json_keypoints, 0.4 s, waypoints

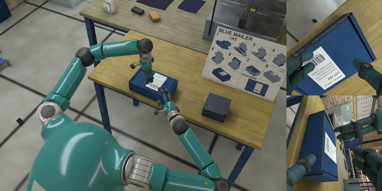R 520 -95 909, 62 77 -15, 25 -1 97, 65, tips 0 -42 146, 12 40 147, -12 40 147. L 596 38 926, 14 8 -99, 61 78 15, 68, tips 0 42 146, 12 -44 147, -12 -43 146. Base. Camera -284 -489 1976, 55 34 -77, 51 -86 -1
{"right": {"points": [445.8, -187.8, 927.3, 509.1, -94.5, 868.3, 530.2, -95.4, 950.3], "thumb": [0.0, -41.7, 145.9], "index": [11.5, 40.2, 147.1], "middle": [-11.5, 40.1, 146.9]}, "left": {"points": [579.1, 28.0, 1044.1, 622.6, 72.0, 932.2, 568.5, 3.3, 919.1], "thumb": [0.0, 42.0, 145.9], "index": [11.5, -44.4, 146.8], "middle": [-11.5, -42.7, 146.5]}, "base": [0.0, 0.0, 0.000]}

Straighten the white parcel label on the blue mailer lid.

{"right": {"points": [445.7, -187.4, 927.3, 508.5, -94.2, 865.8, 530.9, -95.1, 952.5], "thumb": [0.0, -44.1, 145.8], "index": [11.5, 42.8, 147.0], "middle": [-11.5, 42.6, 146.8]}, "left": {"points": [548.0, 108.1, 1067.2, 592.4, 152.8, 955.5, 537.1, 82.6, 942.0], "thumb": [0.0, 44.1, 145.8], "index": [11.5, -43.7, 147.0], "middle": [-11.5, -43.2, 146.7]}, "base": [0.0, 0.1, 0.000]}
